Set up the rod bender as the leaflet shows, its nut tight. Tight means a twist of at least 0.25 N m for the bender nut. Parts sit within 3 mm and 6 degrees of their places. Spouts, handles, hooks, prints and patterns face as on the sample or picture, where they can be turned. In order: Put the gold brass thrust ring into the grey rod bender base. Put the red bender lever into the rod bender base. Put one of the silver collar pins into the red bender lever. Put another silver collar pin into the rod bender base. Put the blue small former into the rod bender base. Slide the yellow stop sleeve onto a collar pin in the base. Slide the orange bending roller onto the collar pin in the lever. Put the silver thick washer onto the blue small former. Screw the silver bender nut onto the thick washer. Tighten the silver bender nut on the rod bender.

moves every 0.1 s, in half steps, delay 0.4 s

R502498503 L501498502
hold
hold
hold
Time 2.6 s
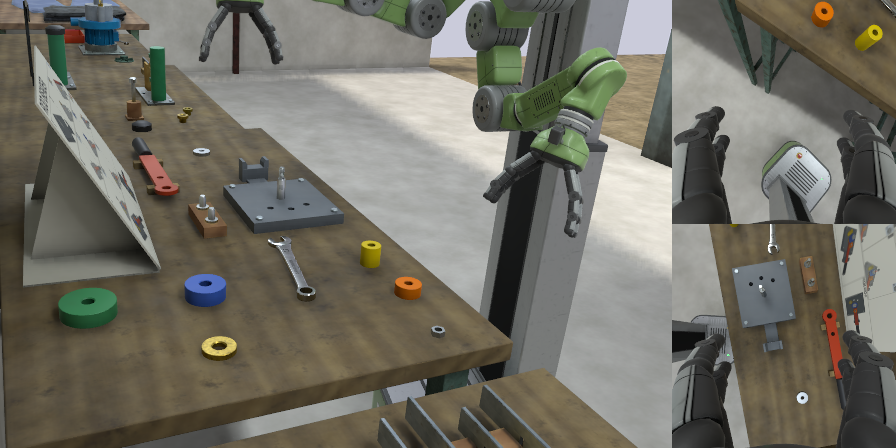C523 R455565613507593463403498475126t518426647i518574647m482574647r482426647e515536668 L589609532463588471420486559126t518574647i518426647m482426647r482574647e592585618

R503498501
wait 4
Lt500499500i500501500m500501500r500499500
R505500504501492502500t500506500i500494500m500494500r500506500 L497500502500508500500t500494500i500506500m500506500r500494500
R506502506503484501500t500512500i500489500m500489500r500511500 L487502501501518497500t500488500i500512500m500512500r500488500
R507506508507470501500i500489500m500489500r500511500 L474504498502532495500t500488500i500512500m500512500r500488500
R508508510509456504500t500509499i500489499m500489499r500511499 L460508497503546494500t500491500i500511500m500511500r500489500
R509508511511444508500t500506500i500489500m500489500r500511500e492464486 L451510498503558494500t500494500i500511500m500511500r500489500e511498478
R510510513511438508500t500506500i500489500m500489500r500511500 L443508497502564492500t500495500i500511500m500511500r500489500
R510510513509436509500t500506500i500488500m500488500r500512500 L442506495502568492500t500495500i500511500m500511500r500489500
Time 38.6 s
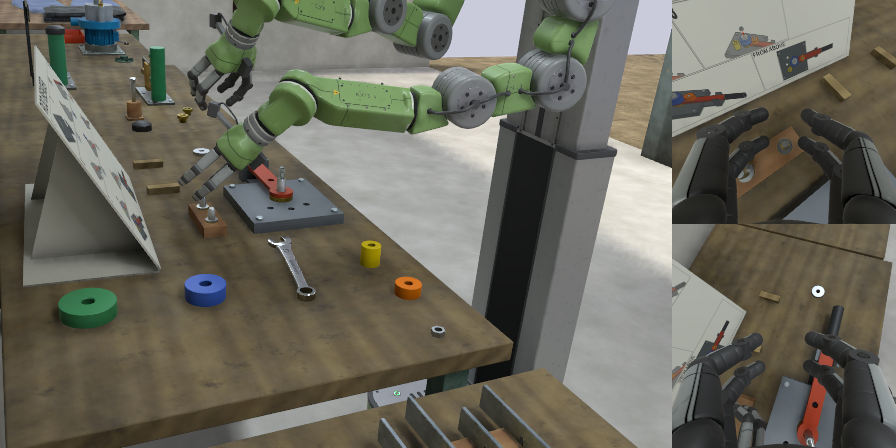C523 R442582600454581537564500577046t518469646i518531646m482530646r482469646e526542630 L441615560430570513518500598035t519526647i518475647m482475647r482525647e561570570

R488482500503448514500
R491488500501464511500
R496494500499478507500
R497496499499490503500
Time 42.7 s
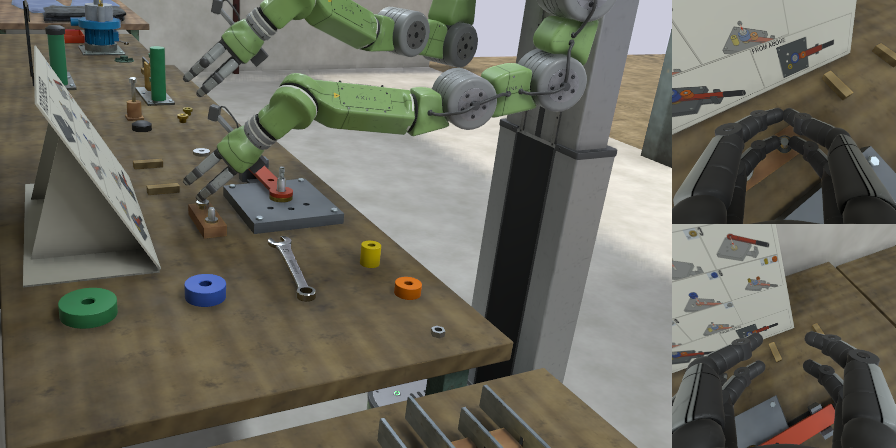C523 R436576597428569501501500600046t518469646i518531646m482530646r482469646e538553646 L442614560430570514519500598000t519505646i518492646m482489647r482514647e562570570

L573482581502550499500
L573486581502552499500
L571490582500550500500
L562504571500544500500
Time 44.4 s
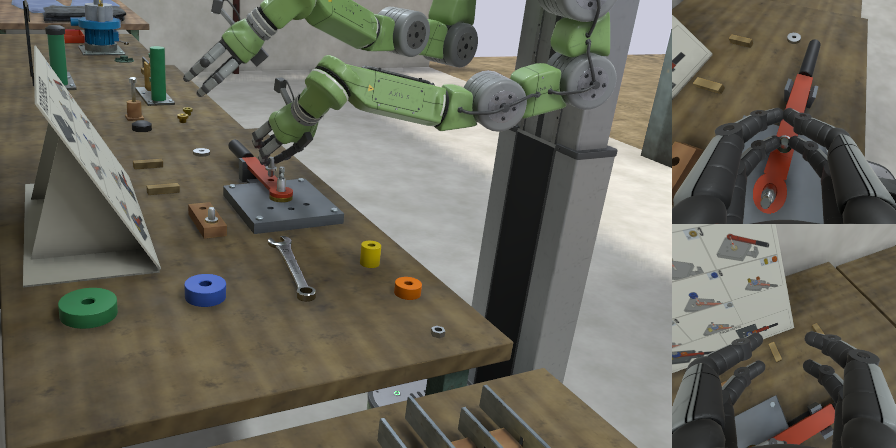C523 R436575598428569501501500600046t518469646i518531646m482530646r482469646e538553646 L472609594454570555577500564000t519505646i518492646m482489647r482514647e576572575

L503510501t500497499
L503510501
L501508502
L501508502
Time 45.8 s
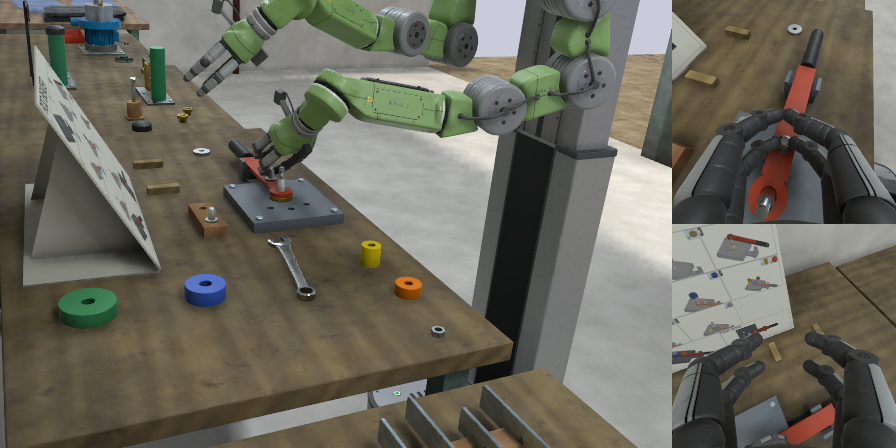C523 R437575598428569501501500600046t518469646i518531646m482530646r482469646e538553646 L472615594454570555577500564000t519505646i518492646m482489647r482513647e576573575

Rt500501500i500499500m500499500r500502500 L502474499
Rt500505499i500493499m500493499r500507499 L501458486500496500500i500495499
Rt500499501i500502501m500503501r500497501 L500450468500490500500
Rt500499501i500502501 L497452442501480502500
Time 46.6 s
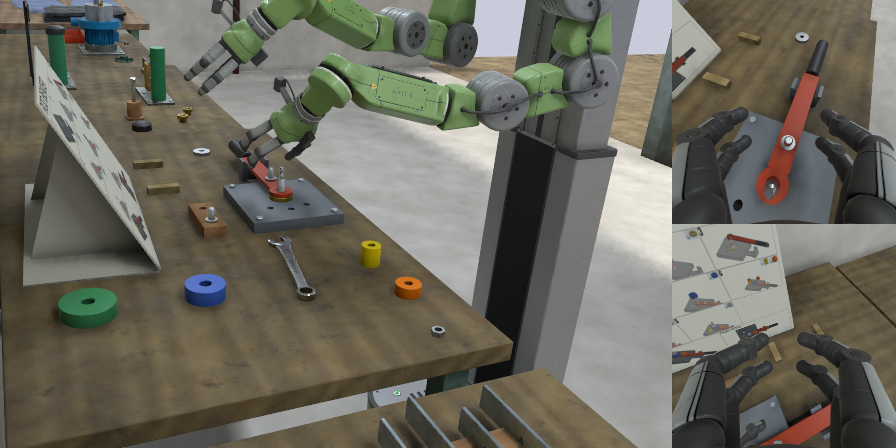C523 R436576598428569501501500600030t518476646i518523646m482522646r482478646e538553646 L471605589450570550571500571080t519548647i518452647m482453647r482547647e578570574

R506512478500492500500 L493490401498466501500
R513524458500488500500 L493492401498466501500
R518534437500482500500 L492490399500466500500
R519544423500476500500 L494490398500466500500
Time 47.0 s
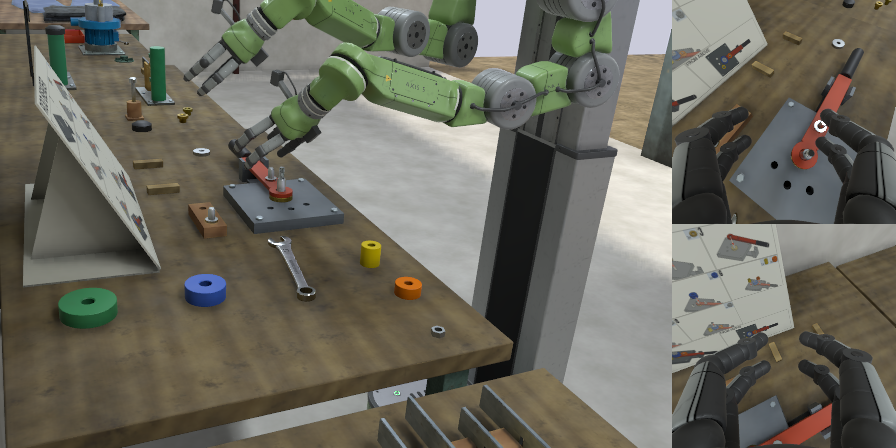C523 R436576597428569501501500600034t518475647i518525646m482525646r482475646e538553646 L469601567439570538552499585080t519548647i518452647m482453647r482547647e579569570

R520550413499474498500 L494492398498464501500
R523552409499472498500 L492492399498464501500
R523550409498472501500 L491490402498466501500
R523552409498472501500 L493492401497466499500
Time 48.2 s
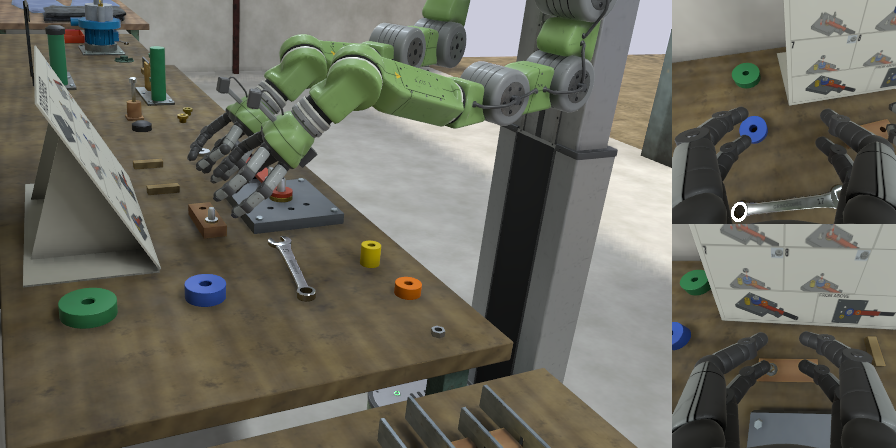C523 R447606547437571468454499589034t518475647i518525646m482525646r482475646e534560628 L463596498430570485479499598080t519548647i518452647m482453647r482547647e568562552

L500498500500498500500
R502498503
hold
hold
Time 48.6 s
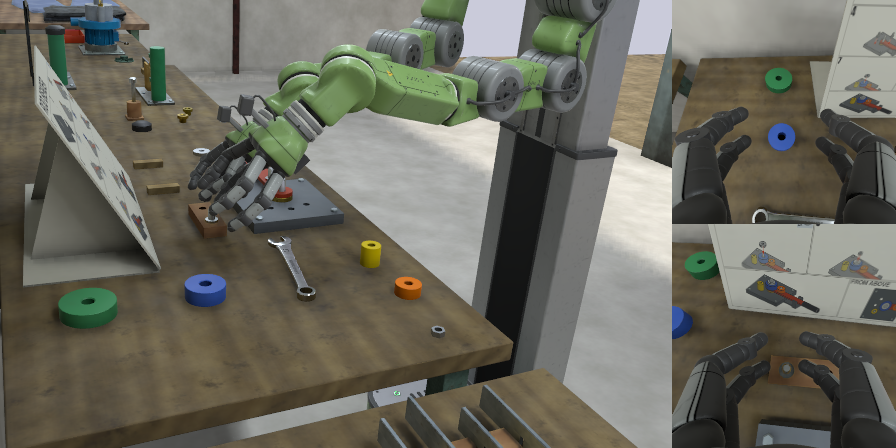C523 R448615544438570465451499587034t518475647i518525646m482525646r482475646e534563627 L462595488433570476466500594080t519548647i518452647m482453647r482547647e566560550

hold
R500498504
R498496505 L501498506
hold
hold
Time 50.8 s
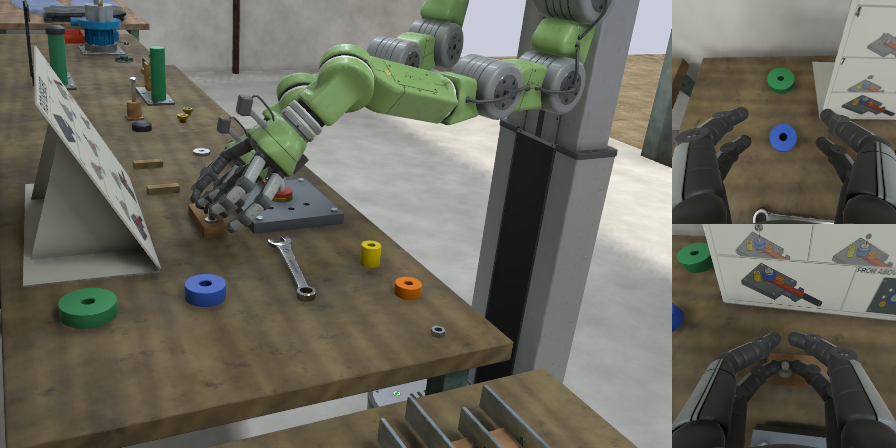C523 R448619544438570465451500587004t519491647i518511647m482515647r482488647e534566627 L462595488433570476466500594080t519548647i518452647m482453647r482547647e565560549

Rt500510494i500486492m500483493r500518493
Rt500503498i500496497m500493498r500507498
Ri500497498
Rt500501499i500498498
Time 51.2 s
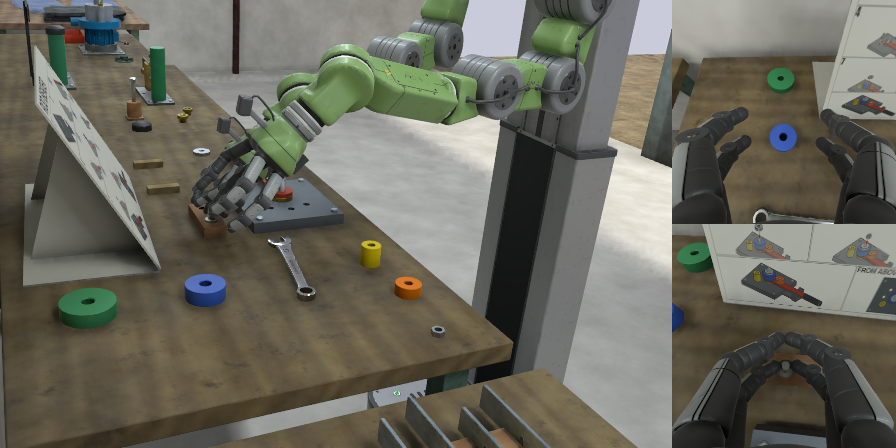C523 R448619544438570465451500587000t519494647i518508647m482515647r482488646e534566627 L462595488433570476466500594080t519548647i518452647m482453647r482547647e565560549

R500496504 L500498504
R500488504i500497499 L497506504500498500500
R502476503i500497499 L494516501500494500500
R506460506 L485532497500488500500
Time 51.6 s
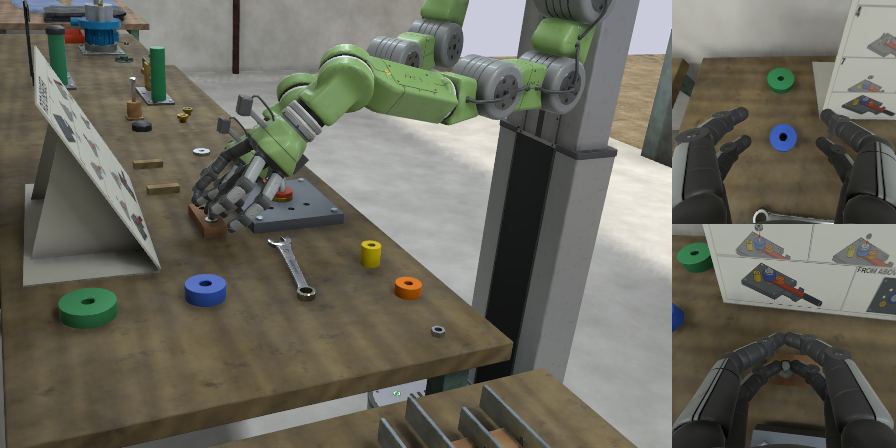C523 R448619544438570465451500587000t519495646i518507646m482514647r482490647e534566627 L462595488433570476466500594080t519548647i518452647m482453647r482547647e565560550

R515448510500502500500 L479548496500484500500
R537450525500508500500 L476560495498482501500
R563464543500516500500t500502499 L477568497498482501500
R579480552500520500500t500503499i500496499 L486564499498488501500
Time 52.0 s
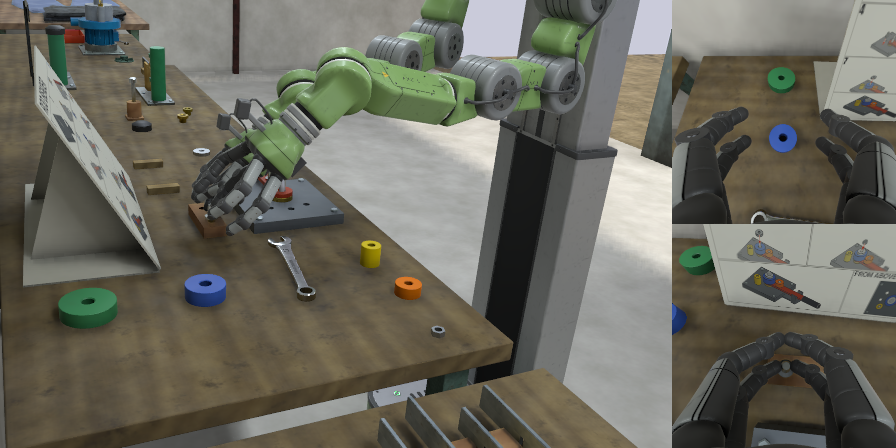C523 R448616544438570465451500587000t519494646i518508646m482514647r482490647e534565628 L460598487433570474463499593080t519548647i518452647m482453647r482547647e564561550

R586490555500520500500 L496552500
R589496558502520499500 L501538502500498500500
R587498557502522499500 L502524503
R584502556500522500500 L502512503
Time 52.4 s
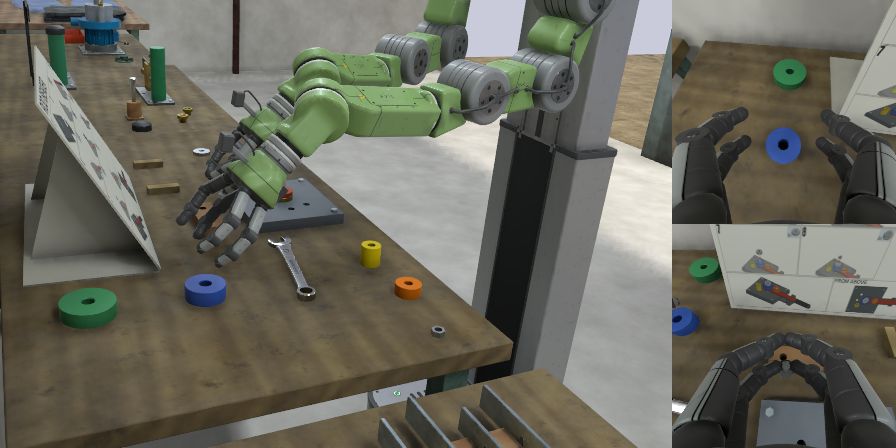C523 R458606551435570470457500591000t519494646i518508646m482514647r482490647e544567635 L455612485437570466452500588080t519548647i518452647m482453647r482547647e559563550

R583508554500522500500
R567520545502518499500
R548532533502512499500
R527532519
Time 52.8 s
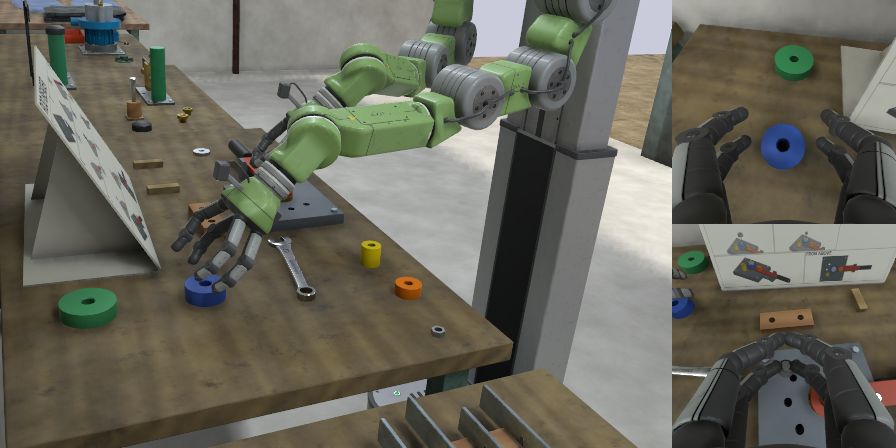C523 R476605563432570479471500596000t519495646i518508646m482514647r482490647e555570646 L455620485438570465450499587080t519548647i518452647m482453647r482547647e558565549

R512528509502504499500
R504516503t500502499
hold
hold
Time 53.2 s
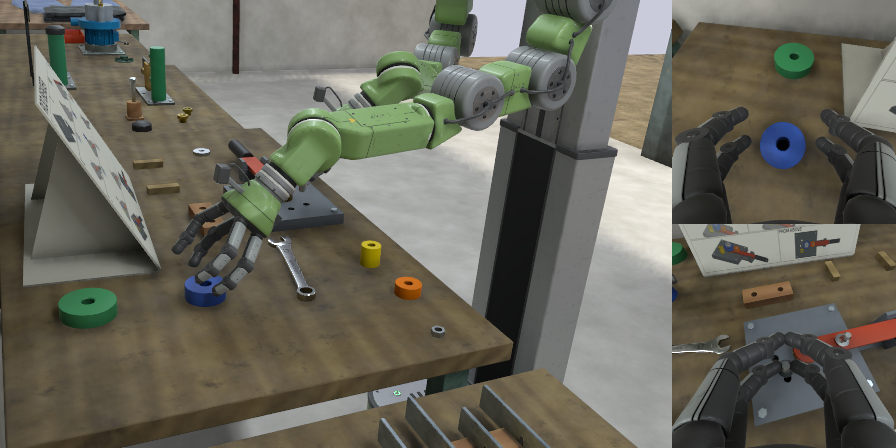C523 R489610571430570487482500598000t519495646i518508646m482514647r482490647e560573652 L455620485438570465450500587080t519548647i518452647m482453647r482547647e558565549

hold
hold
hold
R501502502
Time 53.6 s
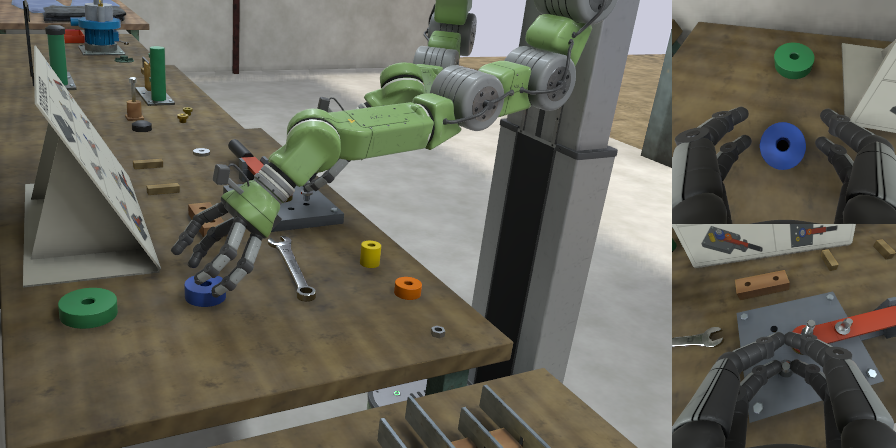C523 R490613572430571488483500599000t519494646i518507646m482514647r482490647e560573652 L455620485438570465450500587080t519548647i518452647m482453647r482547647e558565549

R500506500
R501510502
R501510502
R502510503
R502510503
R501510502
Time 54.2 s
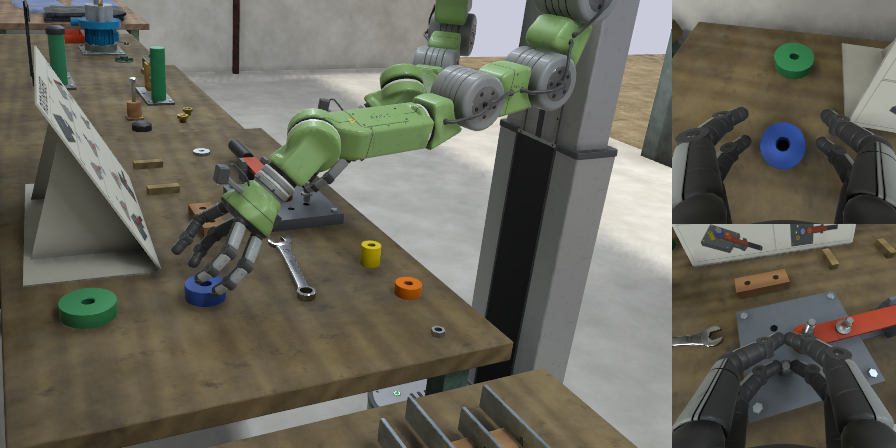C523 R490614571430571488483500599000t519494646i518507646m482514647r482490647e560574651 L455620485438570465450500587080t519548647i518452647m482453647r482547647e558565549

R501510502
R501508502
R502508503
hold
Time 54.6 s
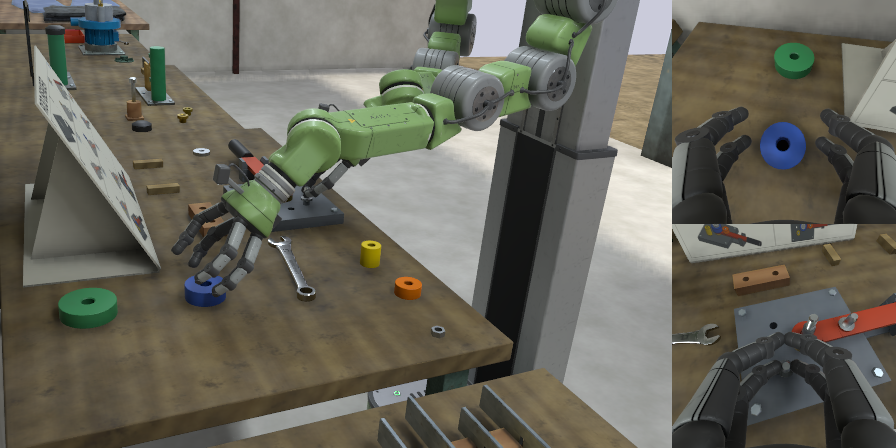C523 R490617572430571488483500599000t519494646i518507646m482514647r482490647e560575651 L455620485438570465450500587080t519548647i518452647m482453647r482547647e558565549

R502502503
hold
hold
hold
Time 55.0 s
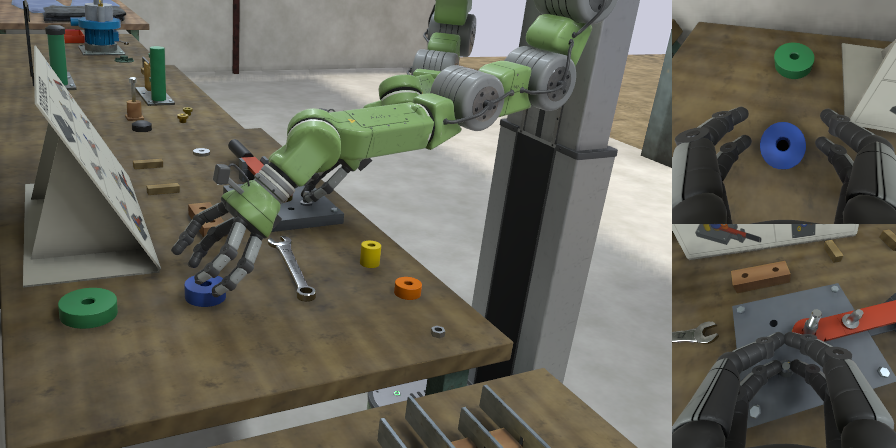C523 R490619571430571488483500599000t519494646i518507646m482514647r482490647e560575652 L455620485438570465450500587080t519548647i518452647m482453647r482547647e558565549

hold
L501508502
L502518499
L503520498
L503514501
L501508502
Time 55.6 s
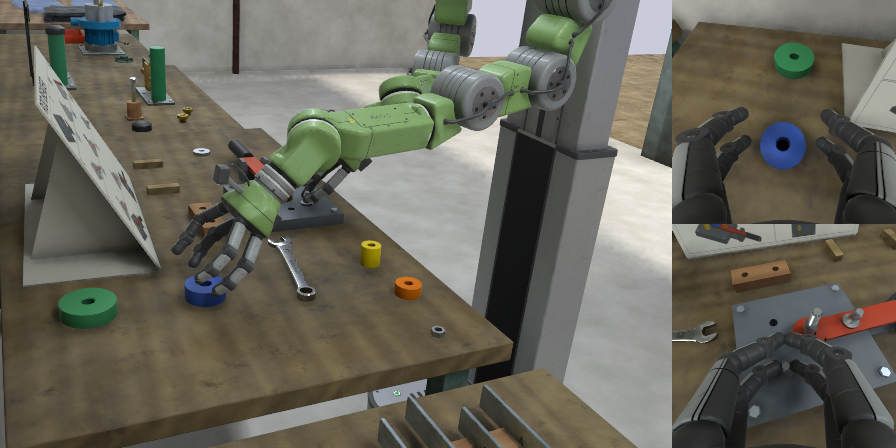C523 R490619571430571488483500599000t519494646i518507646m482514647r482490647e560575651 L455621485438570465450499587080t519548647i518452647m482453647r482547647e558565549

hold
L502498503
hold
Lm500510500r500490500
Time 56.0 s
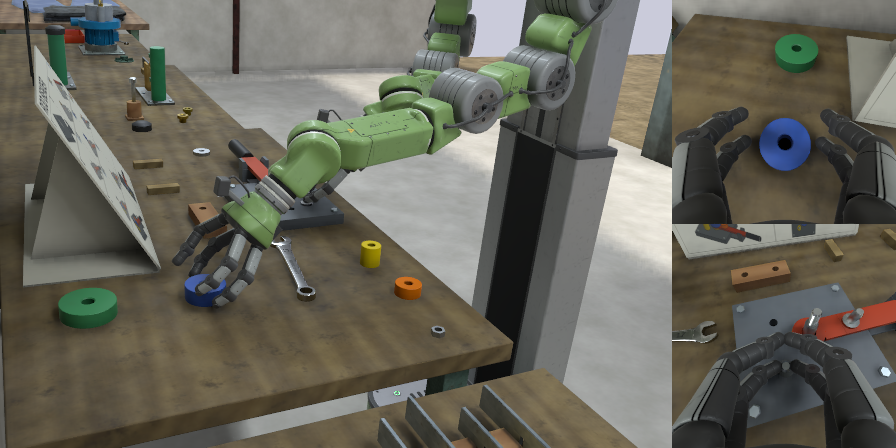C523 R490619571430571488483500599000t519494646i518507646m482514647r482490647e560575652 L455625484438570465450500587080t519548647i518452647m482453647r482547647e557566549

Lm500516501r500484501
Lm500519499r500481499
Lm500519497r500481497
Lm500519497r500481497
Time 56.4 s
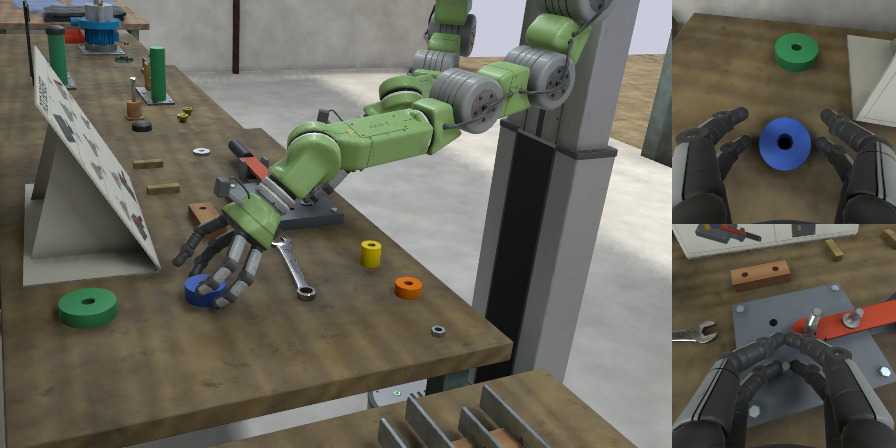C523 R490619571430571488483500599000t519494646i518507646m482514647r482490647e560575651 L455625485438570465450500587080t519548647i518452647m482454647r482546647e558566549

Lm500519497r500481497
Lm500519496r500481496
hold
hold
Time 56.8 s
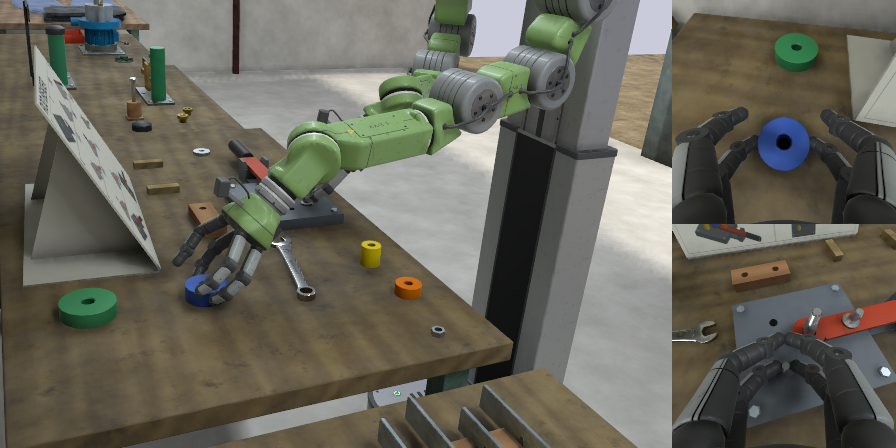C523 R490619571430571488483500599000t519494646i518507646m482514647r482490647e560575651 L455625485438570465450500587080t519548647i518452647m482465647r482536647e558566549

hold
R500500504500498500500t500499500i500500499m500496499r500503499
R500500504500496500500t500488501i500511501m500506500r500493500 L501496502
R501498502501496502500t500476501i500522501m500516500r500481500 L502484503
R501496502499496503500t500474500i500525501m500520500r500478500 L502472508500502500500
R502486503498496501500r500482500 L507452528498512501500
R501474506 L517442555498522501500e533510523
R496458509 L524444580500532500500e542518529
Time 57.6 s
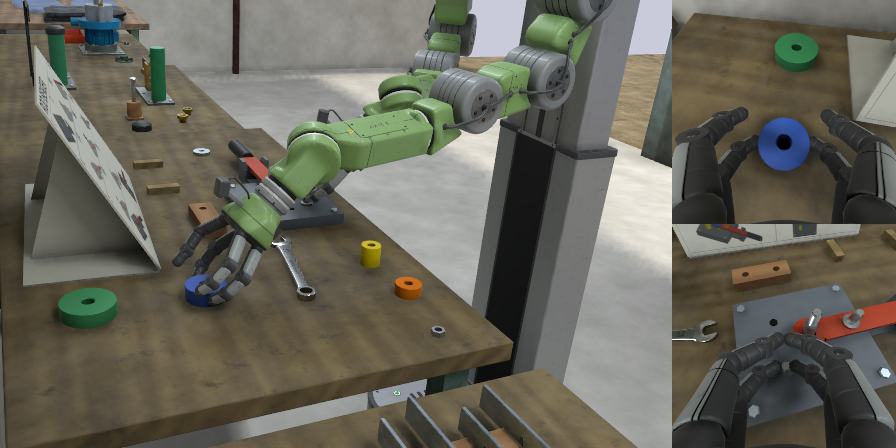C523 R490619572430571487481499598007t519489647i518512646m482516647r482487647e560575652 L455625484438570465450500587080t519548647i518452647m482465647r482536647e558566549

R485444515500504500500e497488499 L527450597500540500500e542514529
R463444528500506500500e488496495 L526462604500546500500
R440450540500508500500e483498498 L524470605500546500500e518504513
R425460551500510500500 L524472604500546500500
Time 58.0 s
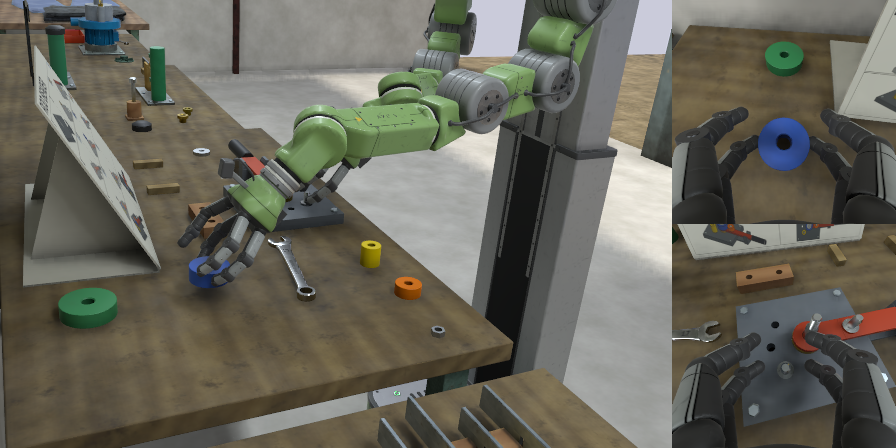C523 R489615572430570485479500598051t518466646i518533647m482534647r482467647e561573653 L457616492434570472460500592080t519548647i518452647m482465647r482536647e565568554

R424468556500512500500 L526472604501546502500
R423470559500512500500 L527472606501546502500
R423470559500512500500 L525470607502546499500
R422470557500512500500 L524472605502546499500
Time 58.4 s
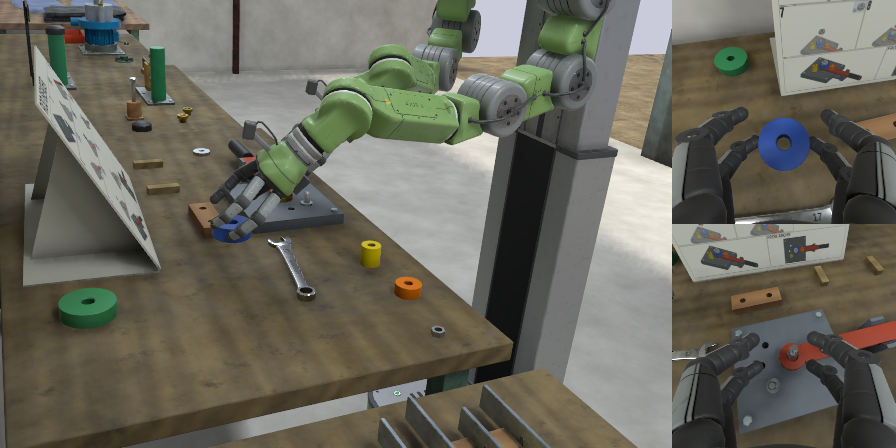C523 R479604578430570489484500599052t518466646i518534647m482534647r482466647e558572653 L462608515429570494492500600080t519548647i518452647m482465647r482536647e573570560

R424472556501512502500 L524474605500546500500
R432478550501510502500 L524474605500548500500
R444480543500508500500 L524474605502548499500
R462484530500506500500 L525476607502546499500
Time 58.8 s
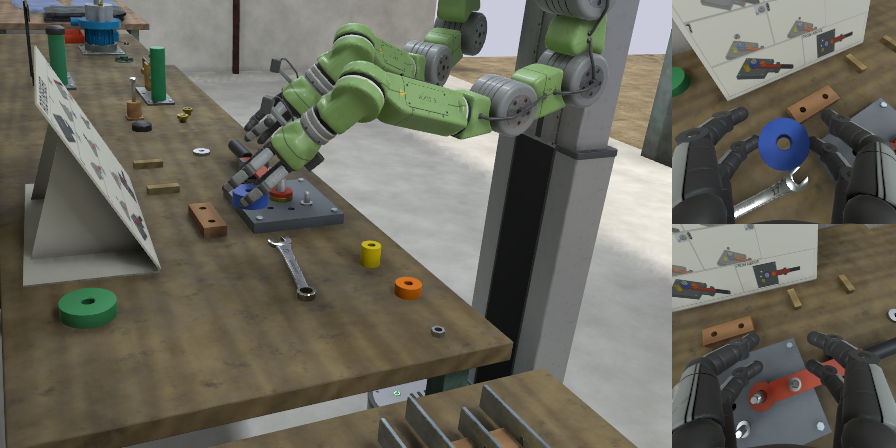C523 R462598591430571495493500600052t518466646i518534647m482534647r482466647e552570653 L468603538431570518525500597080t519548647i518452647m482465647r482536647e578570565

R477488520 L526482604502546499500
R492494511501502502500 L524496588502540499500
L517510568502530499500
L510520543502518499500
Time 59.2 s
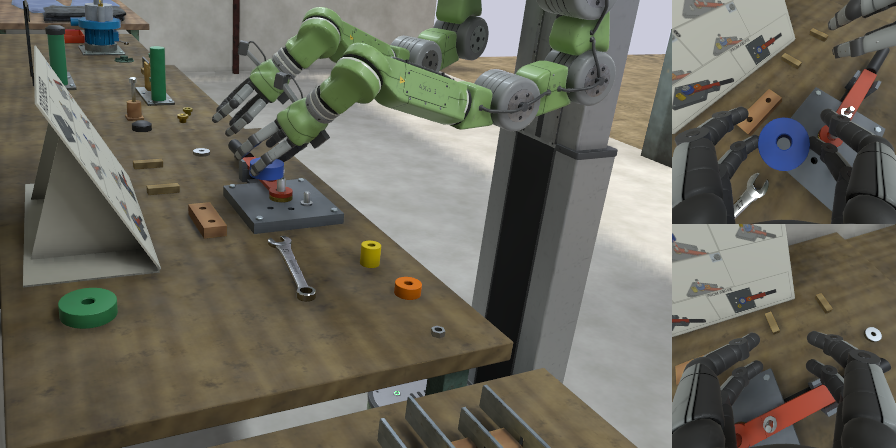C523 R447594601430571500500500600052t518466646i518534647m482534647r482466647e546568652 L473598561441570540556500583080t519548647i518452647m482465647r482536647e579568569

L506522519500510500500
L504512507
hold
hold
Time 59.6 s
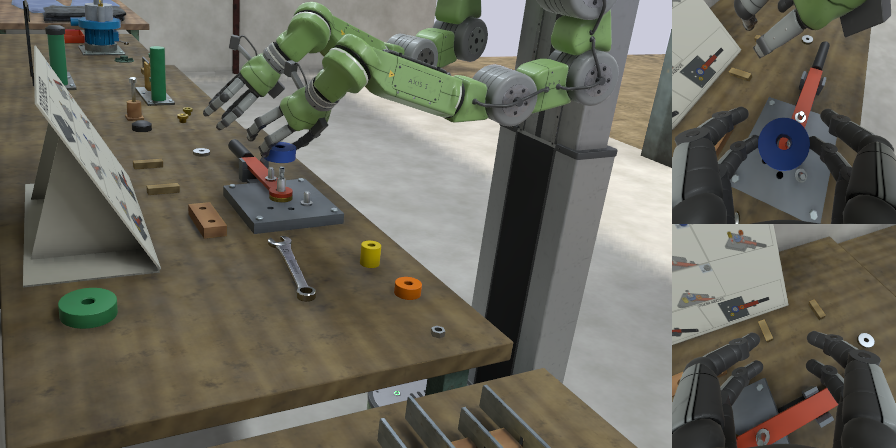C523 R445593603429571501501499600052t518466646i518534647m482534647r482466647e545568652 L477599579453570554575500566080t519548647i518452647m482465647r482536647e578568571

hold
hold
R503500501 L503498498
hold
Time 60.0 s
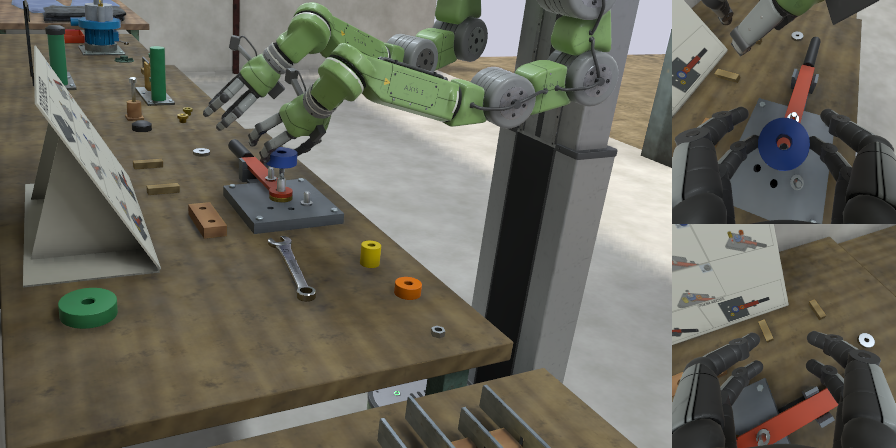C523 R445593602429571501501499600052t518466646i518534647m482534647r482466647e545568652 L477601580454570555577500564080t519548647i518452647m482465647r482536647e578569571

hold
R503498501
hold
hold
L504502503
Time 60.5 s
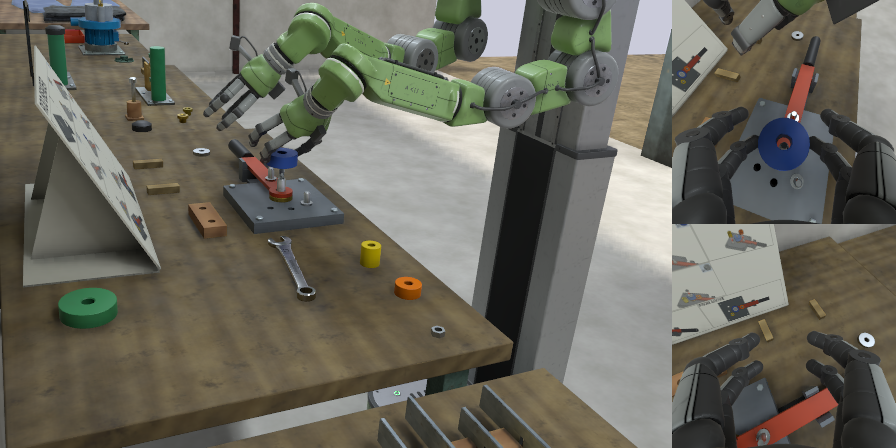C523 R445593602429571501501499600052t518466646i518534647m482534647r482466647e545568652 L477601580454570555577500564080t519548647i518452647m482465647r482536647e578569571

L504510503
L504518503
L503522501
L503524501
R503498501 L504524500
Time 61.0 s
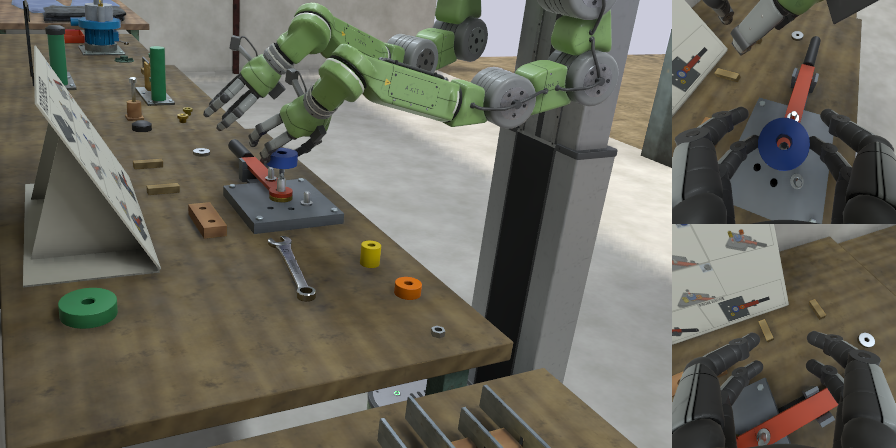C523 R445593602429571501501499600052t518466646i518534647m482534647r482466647e545568652 L478602580454570555577500564080t519548647i518452647m482465647r482536647e579569571

L503524501
L503524501
L503520501
L503516501
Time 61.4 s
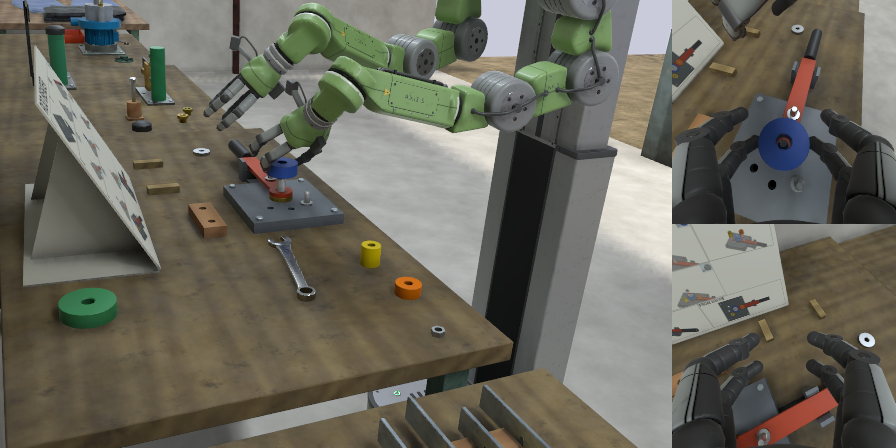C523 R445593602429571501501499600052t518466646i518534647m482534647r482466647e545568652 L478608580454570555577500564080t519548647i518452647m482465647r482536647e579571571

L503512501
L503508501
L503504501
hold
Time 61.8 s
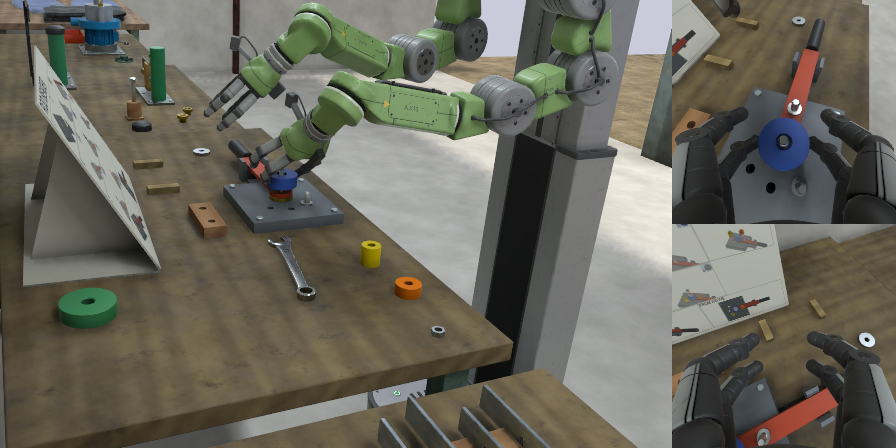C523 R445593602429571501501499600052t518466646i518534647m482534647r482466647e545568652 L478613580454570555577500564080t519548647i518452647m482465647r482536647e579573571

L503500501
hold
L501502502m500514497r500486497
L501500502500498500500m500505499r500495499
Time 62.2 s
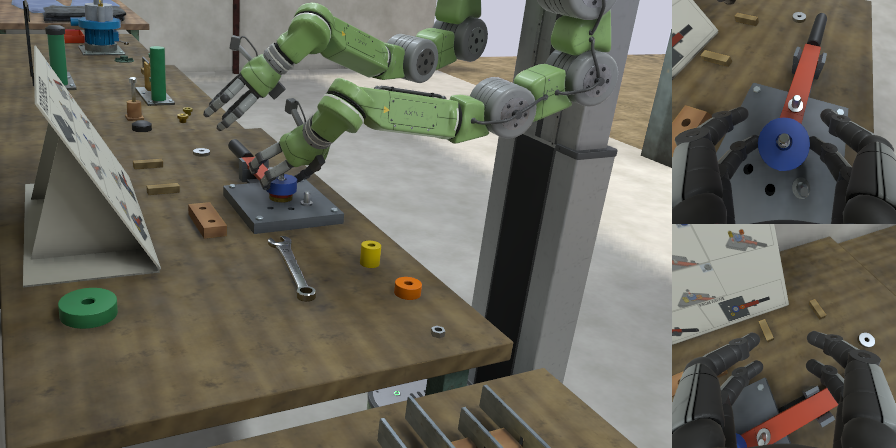C523 R446593602429571501501499600052t518466646i518534647m482534647r482466647e545568652 L478615580454570555577500564080t519548647i518452647m482465647r482536647e579574571

L503498501500496500500m500499500r500501500
L503498501500496500500t500502500i500498500m500499500r500501500
L501496502500496500500t500503500i500497500m500498500r500502500
L501486502t500504500i500496500m500498500r500502500
L501470502t500506500i500494500m500493500r500507500
L503450501t500503500i500496500m500488500r500512500
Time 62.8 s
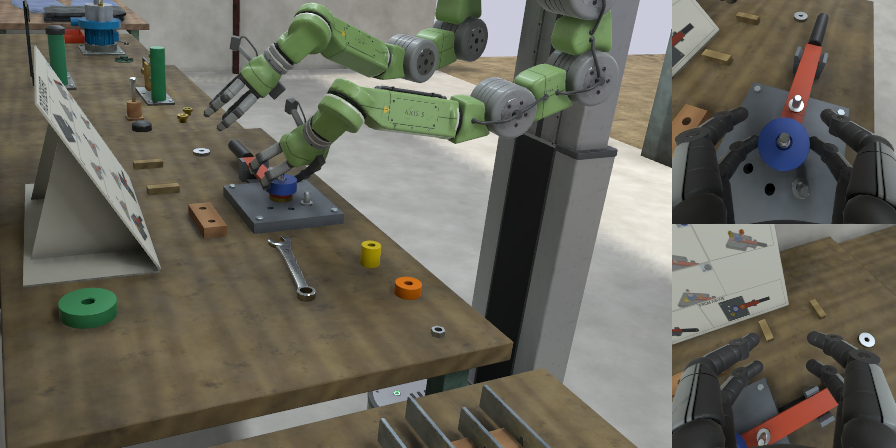C523 R445593602429571501501499600052t518466646i518534647m482534647r482466647e545568652 L478615580453570554576500565080t519548647i518452647m482463647r482538647e580574572

L505436497t500501500i500498500m500488500r500511500
L514436476500498500500t500497500i500502500
R503498501 L524444452497496499500
R510500492500496500500 L535456428496494497500e506494483
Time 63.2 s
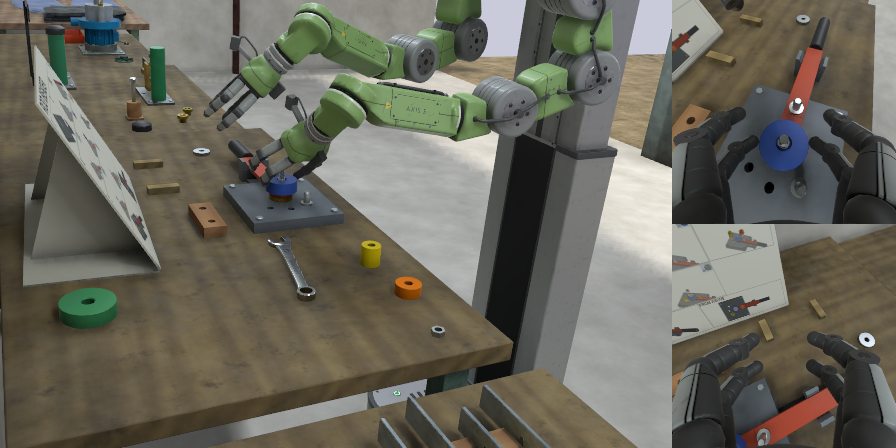C523 R445593602429571501501499600052t518466646i518534647m482534647r482466647e545568652 L478611580453570554575500566090t519553647i518448647m482459647r482542647e580572572

R522502481500492500500e508500502 L544470411497492495500e508502477
R537506463500486500500 L549484404497490495500e510502476
R552508446498480501500 L553488402495490496500e511500478
R563512433500476500500 L557494404495488496500e513500479
